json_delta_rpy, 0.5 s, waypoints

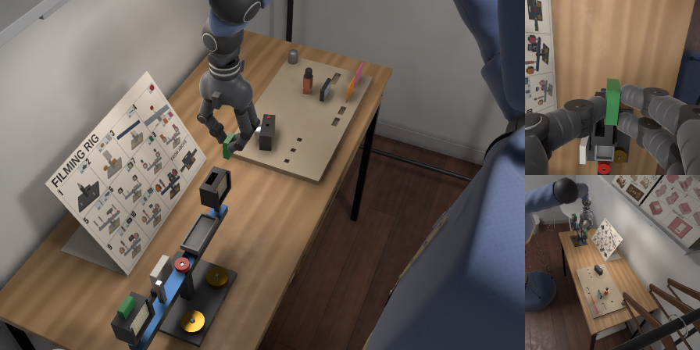R 650 -60 301, 0 -1 -100, -96 -29 0, 8, tips 0 -16 176, 15 15 177, -15 14 178. Base. Camera 21 590 1156, 43 -52 -73, -77 -64 0

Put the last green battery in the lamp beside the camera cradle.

{"arm": {"position": {"x": -3.1, "y": 63.2, "z": -10.8}, "rotation": {"roll": 0.3, "pitch": 0.0, "yaw": 0.1}, "grip": 0.00, "thumb": {"thumb_x": 0.0, "thumb_y": 17.7, "thumb_z": -8.2}, "index": {"index_x": 0.0, "index_y": -13.3, "index_z": -5.5}, "middle": {"middle_x": 0.0, "middle_y": -15.4, "middle_z": -6.5}}, "base": {"forward": -0.1, "left": 0.1, "turn_left": 0.0}}
